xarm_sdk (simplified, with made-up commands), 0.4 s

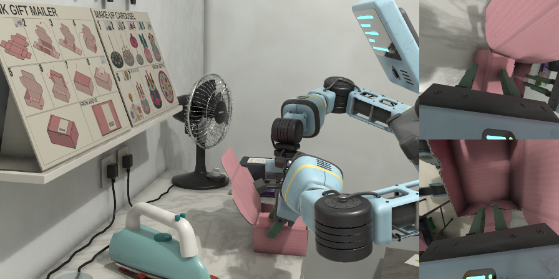R 492 -137 69, 0 7 -100, 99 12 1, 20. L 504 57 77, 38 -46 -80, 2 -87 50, 50. Base. Camera 388 1389 558, 20 -96 -20, -98 -21 1
right.set_servo_cartesian([492.5, -137.2, 68.8, 179.2, -4.2, 97.1])
right.set_gripper_position(153)
left.set_servo_cartesian([504.1, 56.9, 76.8, 148.1, -19.0, 12.6])
left.set_gripper_position(390)
base.move(0.0, 0.0, 0.0)

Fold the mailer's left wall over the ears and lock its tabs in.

right.set_servo_cartesian([490.3, -140.1, 58.1, 180.2, -3.7, 97.1])
right.set_gripper_position(184)
left.set_servo_cartesian([508.0, 50.1, 62.4, 171.4, -28.9, 9.3])
left.set_gripper_position(387)
base.move(0.1, -0.1, 0.0)
